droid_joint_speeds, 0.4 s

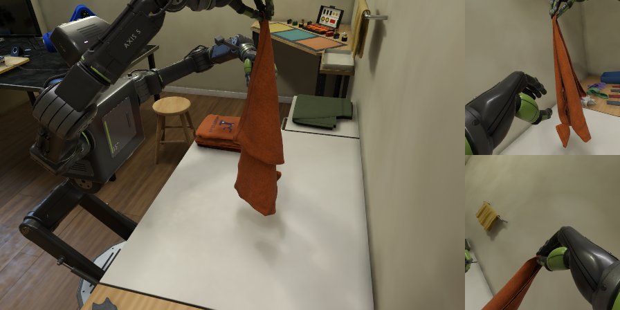R joints 137 28 -89 59 119 -47 0, 561 -59 617, 52 48 -71, 53 48 70, 0, tips 12 40 125, 19 51 126, 3 51 126, -12 44 120, -28 49 109. L joints 100 59 -74 99 128 -36 -1, 517 123 375, 15 -74 -66, -66 42 -62, 33, tips 15 -23 125, 21 -71 125, 4 -71 125, -13 -72 122, -27 -74 110. Torso joints 321. Base. Camera 697 -836 776, -22 80 -56, 97 25 -2

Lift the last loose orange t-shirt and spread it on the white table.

[0.21, -0.05, -0.34, 0.16, -0.35, 0.15, 0.59, 1.00, 0.000, 0.000, 0.000, 0.000, 0.000, 0.000, 0.000, 0.000, 0.000, 0.000, 0.000, 0.000, 0.000, 0.000, 0.000, 0.37, 0.07, -0.58, 0.37, -0.86, 0.51, 1.46, 0.67, 0.001, -0.006, 0.000, 0.000, 0.000, 0.000, 0.000, 0.000, 0.000, 0.000, 0.003, 0.000, 0.000, 0.000, 0.000, 0.002, 0.000, 0.000, 0.000]
